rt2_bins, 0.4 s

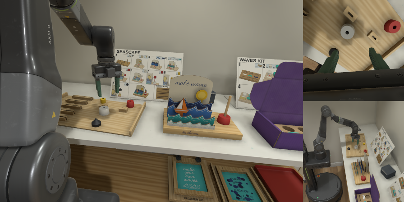R 512 18 124, 1 0 -100, 67 -74 1, 69. Base. Camera -99 -218 377, 91 7 -41, 10 -99 5

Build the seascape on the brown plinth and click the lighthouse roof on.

0 136 151 94 126 131 126 95 128 128 128
